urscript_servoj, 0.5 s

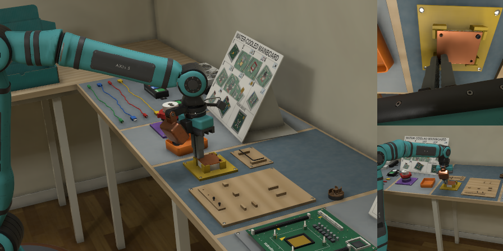R joints -39 5 104 0 70 145, 551 401 35, 0 0 -100, 96 -28 0, 6. Camera 1596 -920 763, -59 73 -35, 79 60 -8
servoj([-0.6871, 0.0880, 1.8209, -0.0020, 1.2278, 2.5383])
rq_move(242)

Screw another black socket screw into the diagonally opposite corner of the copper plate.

servoj([-0.6871, 0.0889, 1.8188, -0.0034, 1.2311, 2.3047])
rq_move(207)
